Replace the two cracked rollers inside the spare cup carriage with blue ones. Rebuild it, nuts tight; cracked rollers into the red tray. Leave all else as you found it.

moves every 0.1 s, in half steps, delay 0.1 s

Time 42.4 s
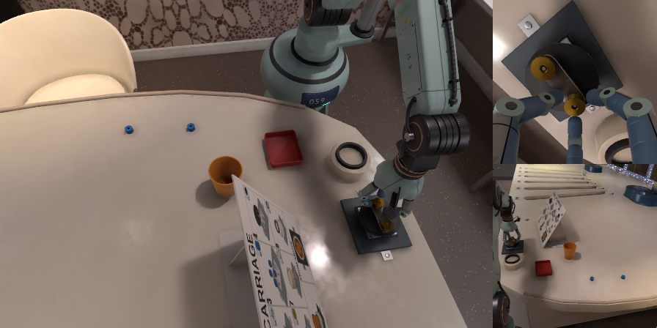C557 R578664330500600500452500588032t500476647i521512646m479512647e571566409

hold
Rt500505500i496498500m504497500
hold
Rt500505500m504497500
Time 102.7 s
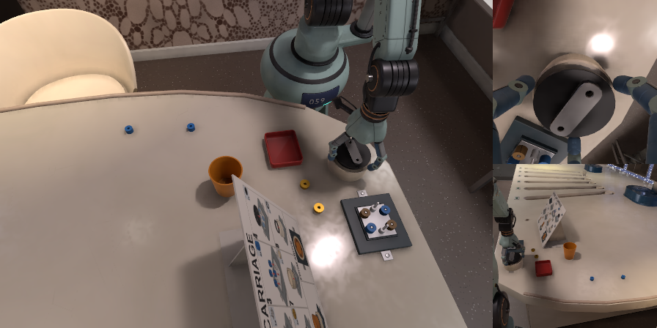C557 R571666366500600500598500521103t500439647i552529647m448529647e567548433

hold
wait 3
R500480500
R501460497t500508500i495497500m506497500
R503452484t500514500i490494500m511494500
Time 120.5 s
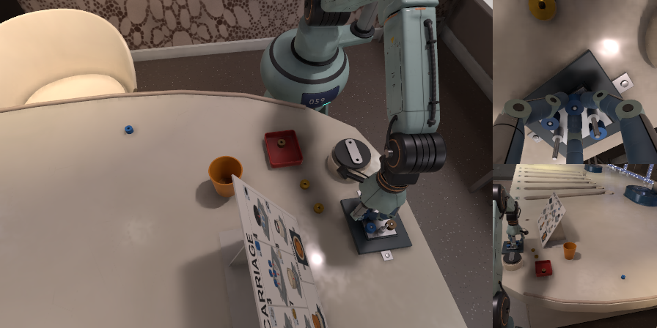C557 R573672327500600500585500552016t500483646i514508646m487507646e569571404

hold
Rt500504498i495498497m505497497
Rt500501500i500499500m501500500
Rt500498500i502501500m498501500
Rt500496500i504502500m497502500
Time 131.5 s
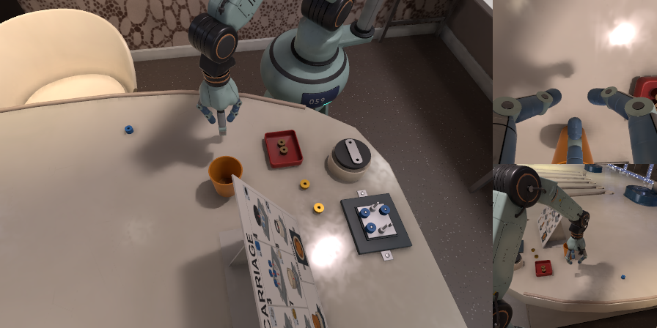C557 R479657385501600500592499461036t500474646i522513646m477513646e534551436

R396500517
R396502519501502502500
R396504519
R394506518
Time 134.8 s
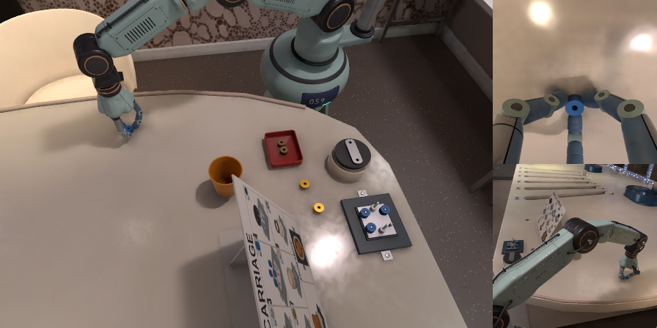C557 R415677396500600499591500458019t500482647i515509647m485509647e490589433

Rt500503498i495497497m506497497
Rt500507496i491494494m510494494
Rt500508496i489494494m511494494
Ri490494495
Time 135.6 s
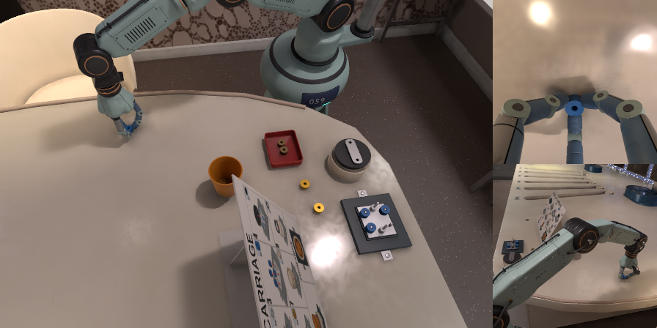C557 R415677396500600500591500458017t500483646i514508646m486508646e490589433

R546446492
R574452486502502499500
R591458481
R597466479
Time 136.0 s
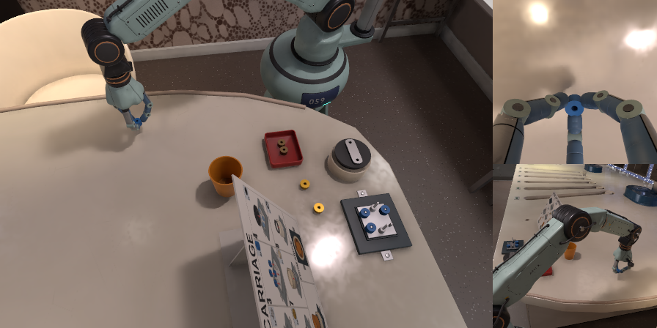C557 R427666393500600500590500457017t500483646i514508646m486508646e498577433

R597472475
R600476471
R598480470499502498500
R599482468
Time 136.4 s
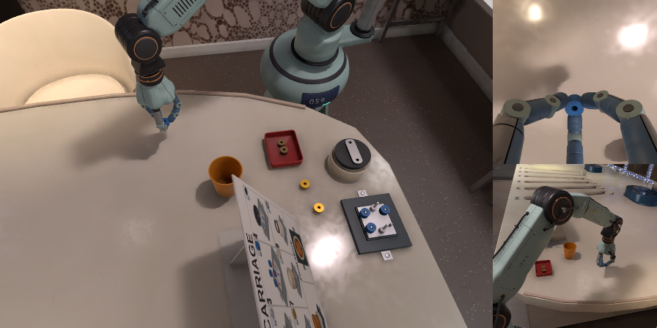C557 R452659386499600500590500457017t500483646i514508646m486508646e517561432

R598484466
R598486464
R597486462
R599486461
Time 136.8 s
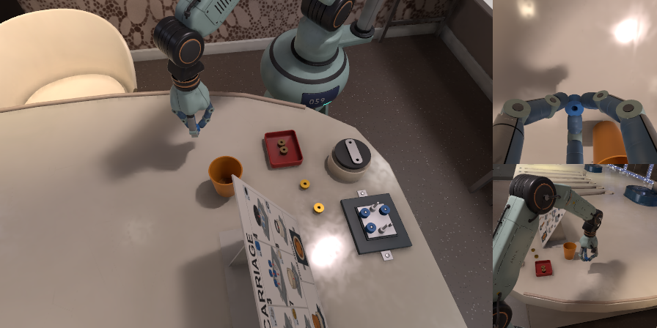C557 R473656378499600500590500456017t500483646i514508646m486508646e530554432

R598488459499502498500
R595490458
R594492459
R594492459
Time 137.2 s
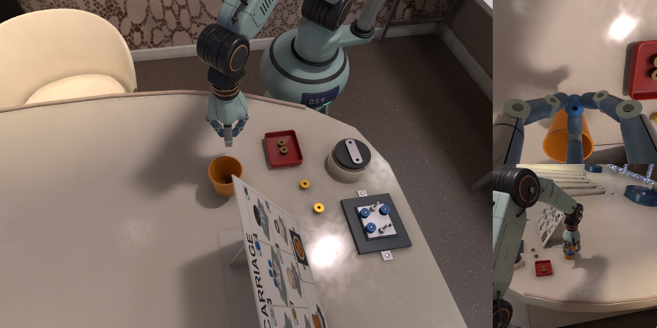C557 R492654370499600499590500456017t500483646i514508646m486508646e538552432

R595494456
R594494455499502498500
R594494455
R594496455
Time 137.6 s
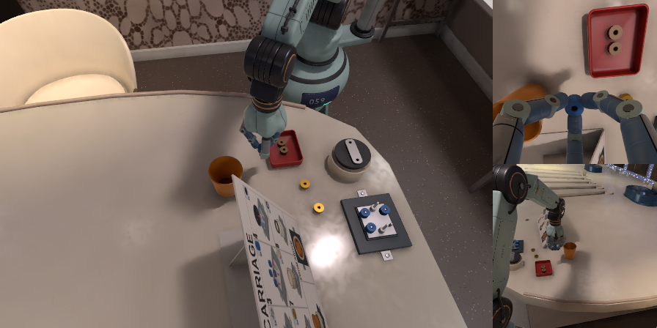C557 R516652359500600500589500455017t500483646i514508646m486508646e549550429

R593498453
R593498453
R593498453499502498500
R595500450i492494496
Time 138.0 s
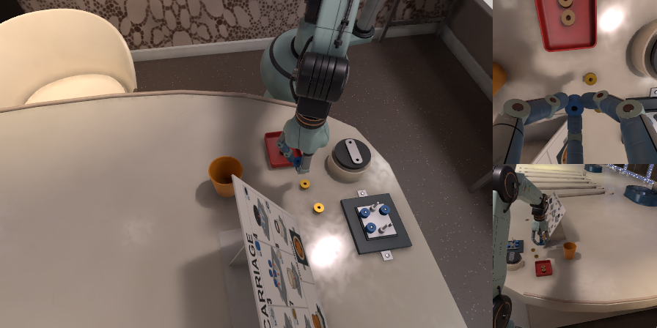C557 R534652349500600500589500454017t500483646i514508646m486508646e554552426

R593502451
R593502451
R593504451
R593506451499502498500
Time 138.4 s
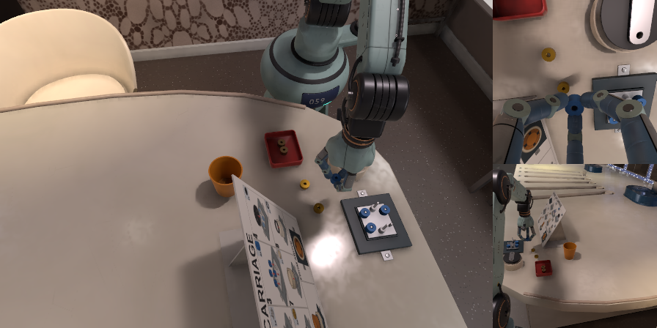C557 R557652336500600500589500454017t500483646i514508646m486508646e562558417

R594510448
R592514449
R590520450
R583526454
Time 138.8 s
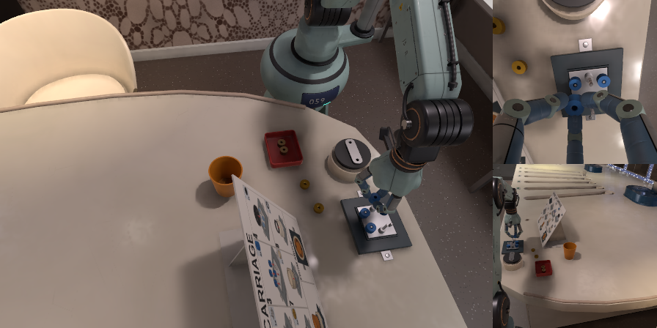C557 R575655326500600500588500453017t500483646i514508646m486508646e568564410

R560536467500502500500
R534542481
R514540493
R504534499
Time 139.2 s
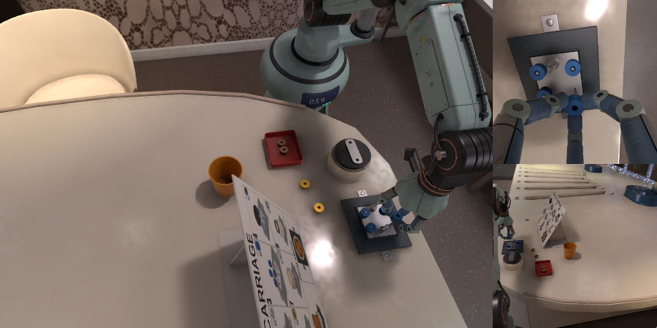C557 R586664320500600500588501452017t500483646i514508646m486508646e575575402

R500518500
hold
Ri491495495m509494495
R498500501
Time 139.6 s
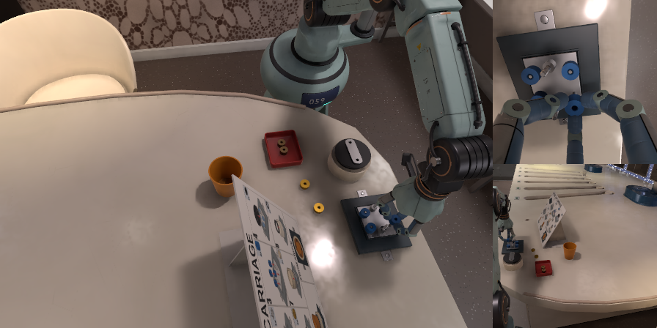C557 R586666320500600500588500452017t500483646i514508646m486508646e575576401

hold
hold
R502512499
R501522497
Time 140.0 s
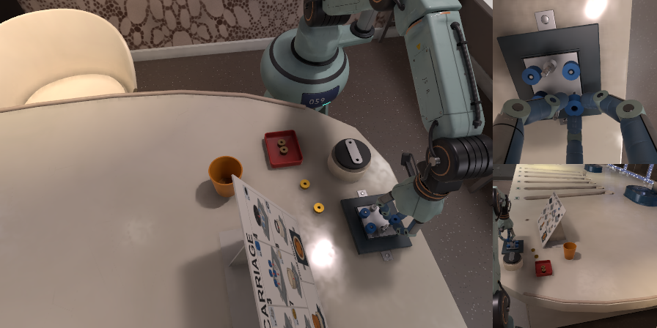C557 R586666320500600500588500452017t500483646i514508646m486508646e575575401

R499522498
R500518500
R500514500
R500512500
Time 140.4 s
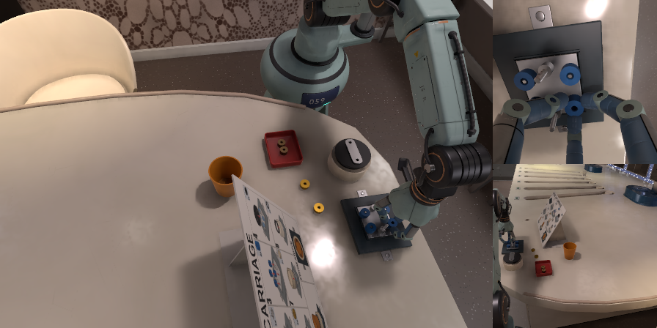C557 R586671319500600500588500452017t500483646i514508645m486508646e575578400

R500508500
hold
hold
Rt500506497i494496497m508496496
Rt500502499i498499499m503499499
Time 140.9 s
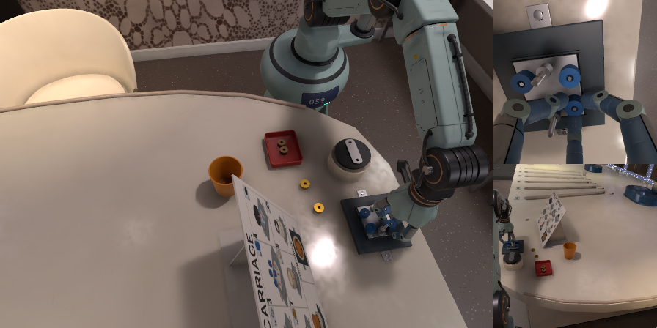C557 R586672319500600500588500452017t500483646i514508645m486508646e575578400

Rt500499500i501501500m499500500
Rt500497500i503501500m497501500
Rt500496500i503502500m496502500
hold
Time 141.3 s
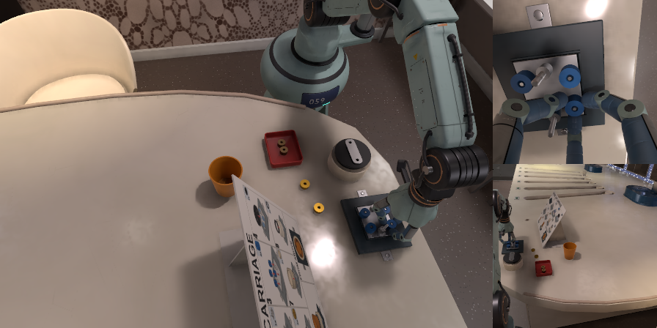C557 R586672319500600500588500452021t500481646i516509646m484509646e575578400

Rt500498500i502501500m497502500
Rt500498500i502501500
hold
Rt500499501i502501501
Rt500499501
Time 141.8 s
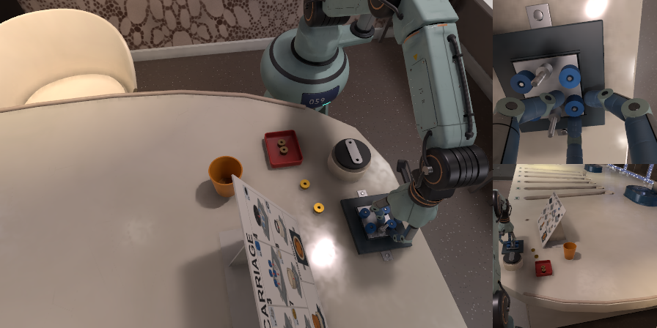C557 R586672319500600500588500452030t500477647i520511647m480511646e575578400

hold
Rm499501500
R500498500
R500482500
R500464500
R500456500
R499454503
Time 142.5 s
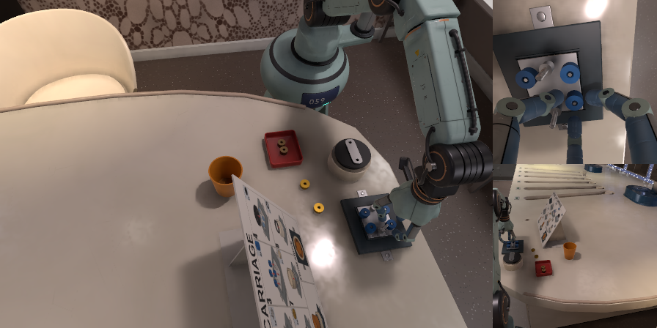C557 R586667319500600500588500452031t500477647i520511647m479512646e575576401

R496452512
R490450525t500494500i506503500m495503501
R481458552t500482500i516509500m485509501
R474470574t500472500i525515500m475514500
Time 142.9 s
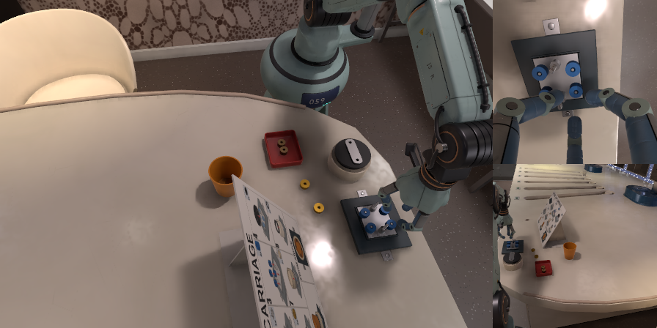C557 R585657324500600500588500452036t500473647i522513647m477513647e573567408

R470478586t500468500i529517500m471517500
R467486589
R469494588
R469498588
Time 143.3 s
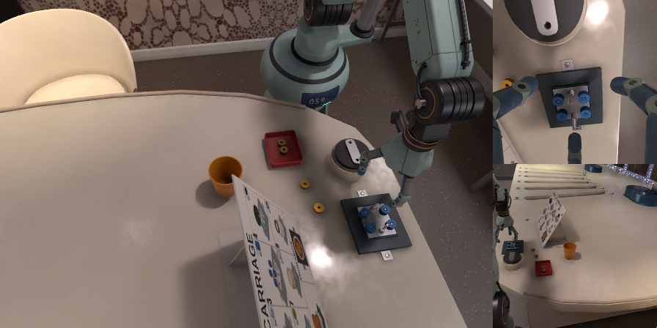C557 R578653343500600499588499452104t500440647i552530647m448530647e570553424

R468502586
R469504584
R475508571
R483512551
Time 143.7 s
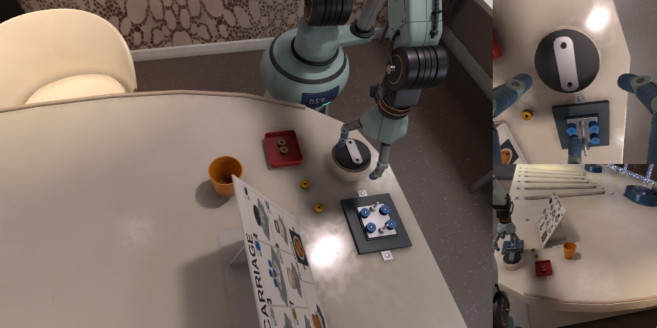C557 R572653361500600499588499452108t500438647i554531647m446531647e567545438

R490510525
hold
hold
hold
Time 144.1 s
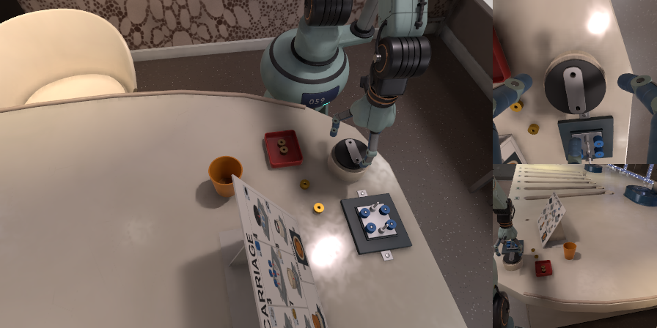C557 R570655366500600500588500452108t500438647i554531647m446531647e567545439

R501518502
R503536501
R502540499
R500536500
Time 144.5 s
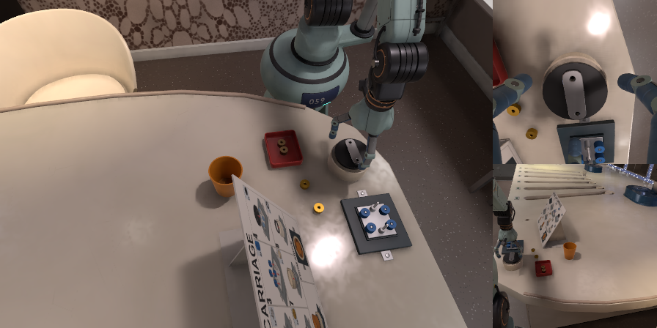C557 R571659367500600500588500452108t500438647i554531647m446531647e567546437

R500528500
R500520500
R500512500
hold
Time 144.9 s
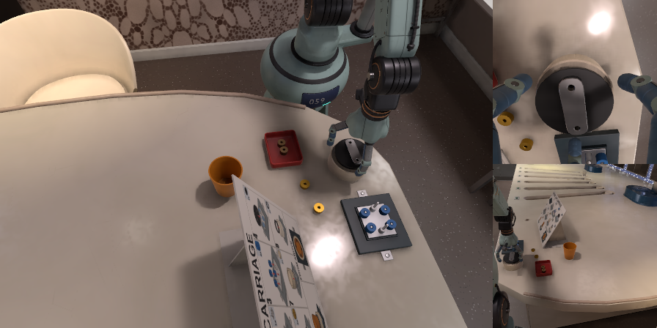C557 R571666366500600500588500452108t500438647i554531647m446531647e567547433

hold
Rt500506500i496498500m503498500
hold
Ri496498500m503498500
Ri496498500m504498500
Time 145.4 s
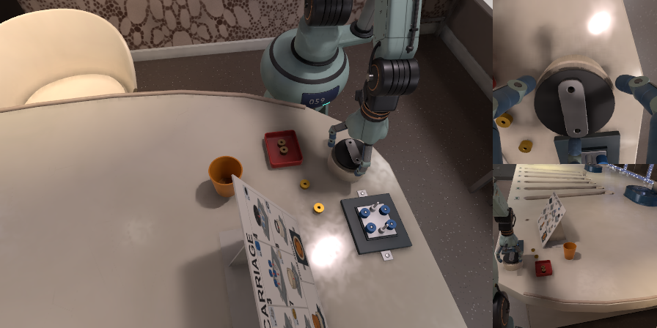C557 R571666366500600500588500452100t500444647i550529647m449529647e567547433

Ri496498500
Ri496497500m504498500
Rt500502500i496497500m504498500
Rt500503500i496497500m504498500
Rt500503500i500500499m504498500
Rt500503500i500501500m499500500
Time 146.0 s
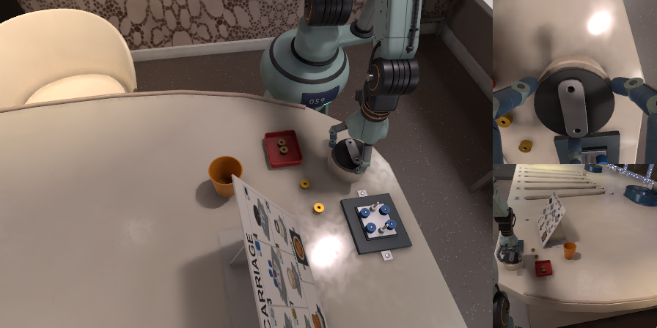C557 R571666366500600500588500452092t500446647i547527646m453527647e567547433

Rt500501500i496498500m503498500
Rt500506499i488493499m510494499
Rt500511499i482489498m518490498
Rt500513498i481489497m519490497
Rt500513499
hold
Rt500512499
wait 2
R501482497
R503464490
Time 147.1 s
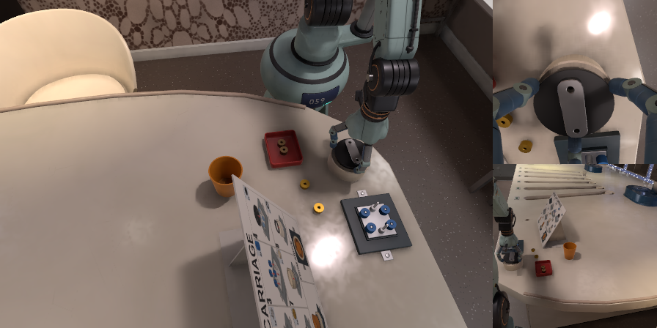C557 R571664366500600500588500452088t500447646i544525646m455526647e567547434

R506460470
R512466446
R515474431
R515484426
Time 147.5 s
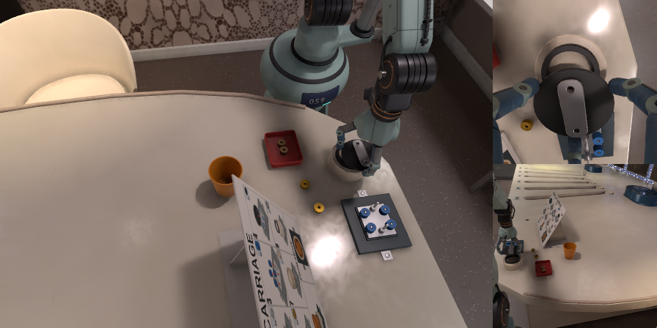C557 R572657358500600500588500452088t500447646i545525646m455526647e568548432

R517490425
R517496425
R516500424
R516504424
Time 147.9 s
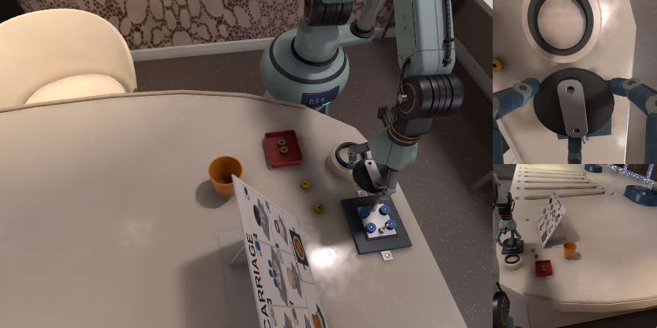C557 R576656339500600501588500452088t500447646i545525646m455526647e570558418

R517510425
R516518432497498499500
R510526452
R505528473
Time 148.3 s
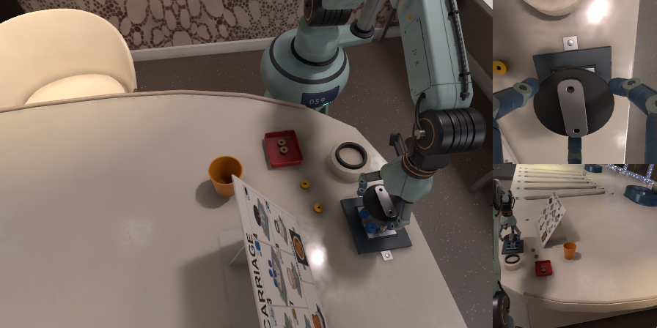C557 R579659325500600500588500453088t500447646i545525646m455526647e571566408

R502516489
hold
hold
hold
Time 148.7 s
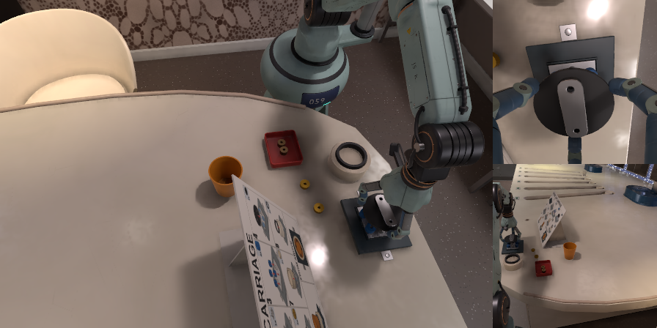C557 R579662323500600500588500453088t500447646i545525646m455526647e571570405

R501508502
R503514501
R502514499
R500512500i482491497
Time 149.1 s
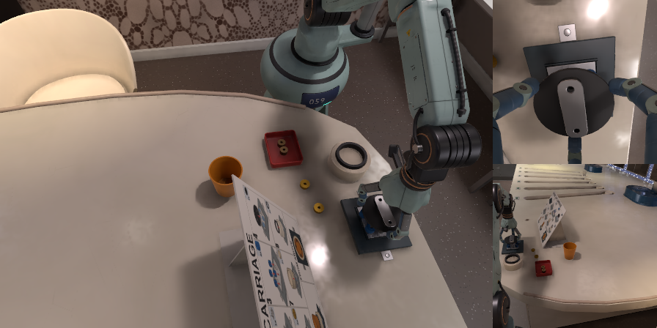C557 R580664323500600499588500453088t500447646i545525646m455526647e572571404

R501508502
hold
hold
hold
R500508500
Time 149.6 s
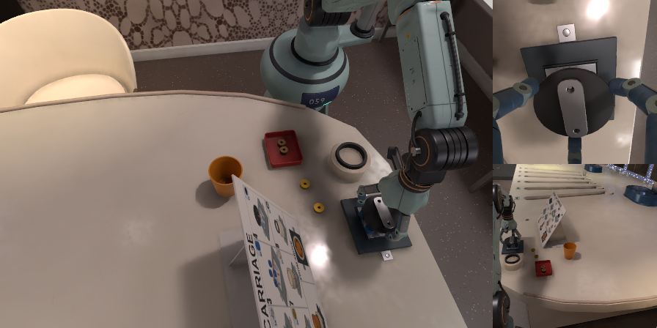C557 R580665323500600500588500453088t500447646i544525646m455526647e572571404

R500516500
R500516500
R500512500
R500510500
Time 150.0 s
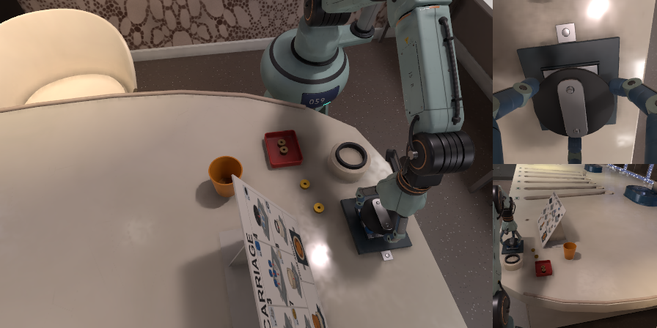C557 R580668323500600500588500453088t500447646i544525646m455526647e572572403

R500510500
hold
R500502500t500509500i486493499m513492499
Rt500503500i495498500m505497500
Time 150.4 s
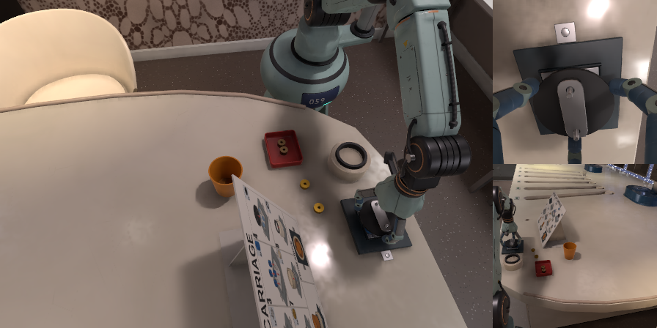C557 R580670323500600500588500453091t500446647i546526647m453527647e572573403

Rt500499500i501501500m499501500
Rt500497500i503502500m497502500
Rt500495500i504502500m496503500
Rt500493500i507504500m494504500
Rt500496500i505503500m496502500
Rm498501500
hold
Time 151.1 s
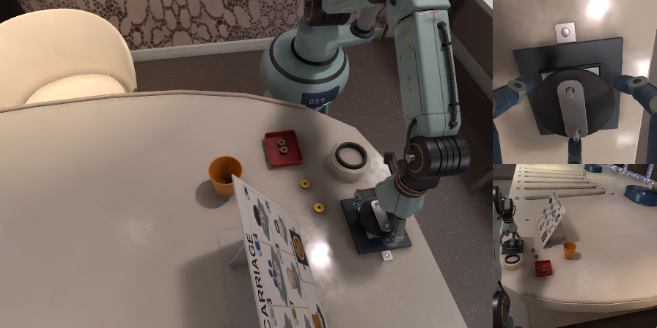C557 R580670323500600500588500453104t500440647i552530647m448530647e572573403

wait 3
R500480500
R500460500
R496452501500502500500
R489454504t500508500i495497500m505497500
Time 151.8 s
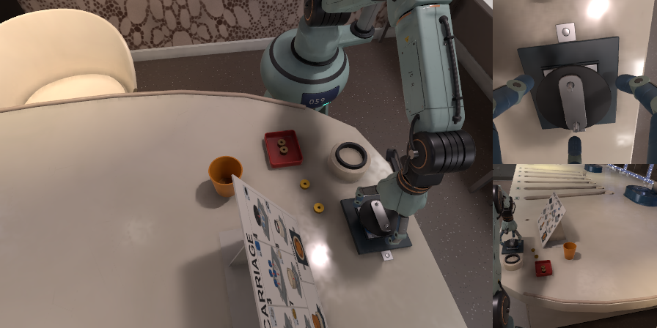C557 R580664323500600499588499453104t500440647i552530647m448530647e571570405

R463464509502506499500t500514500i489494500m510494500
R433474516500510500500t500512500m510494500
R412488522500510500500i489494500m510494500
R403498525500510500500t500502500i490494500m510494500
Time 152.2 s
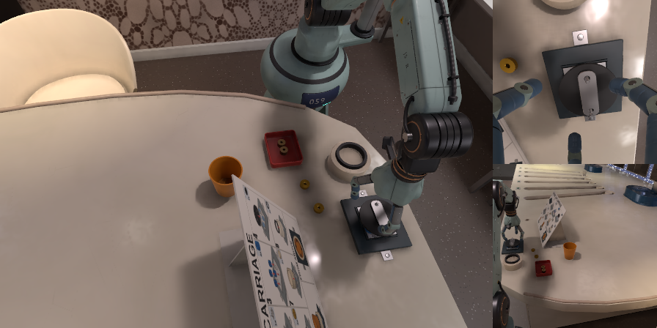C557 R572658325500600499586499449084t500452647i544525647m456525647e568567408

R405514525501512502500t500507500i490494500m510494500
R408528523503512501500t500511500i489494500m511494500
R435538515501510502500t500512500i489494500m511494500
R465542509500508500500t500512500i495498500m505498500
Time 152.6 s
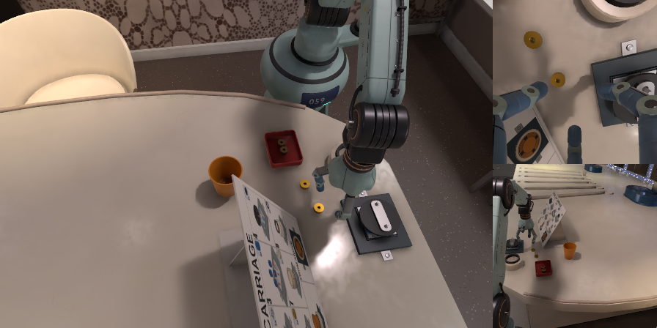C557 R549661332501600500581499441057t500461647i531517647m469518647e558564411

R487526505t500505500i495497500m505497500
R496510501t500505500m503498500
R500500500t500503499i495497499m506497499
Rt500503500i499500500m502499500
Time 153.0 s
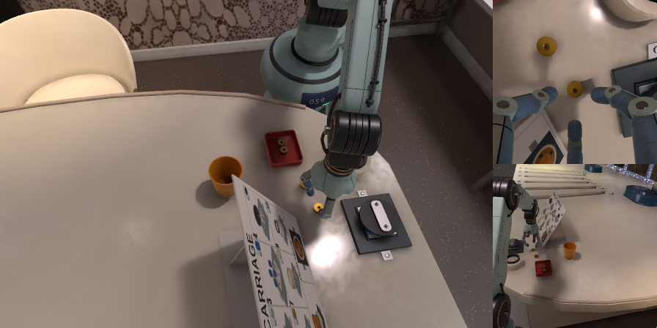C557 R546666333501600500579499439042t500470647i524514647m475514647e557565410

R500502500
R500518500
R502534499i501500500
R502538499
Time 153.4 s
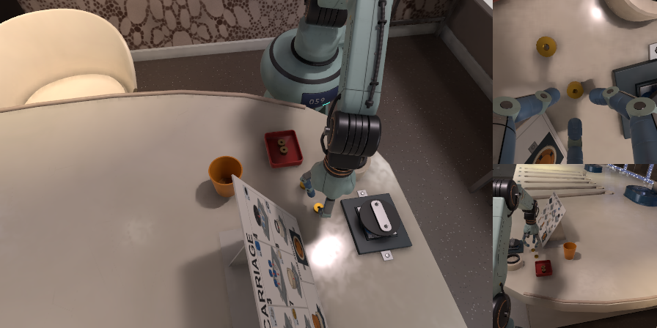C557 R546668333501600500579499439039t500472647i524514647m476514647e557565409

R500534500
R500528500
R500520500
R500512500
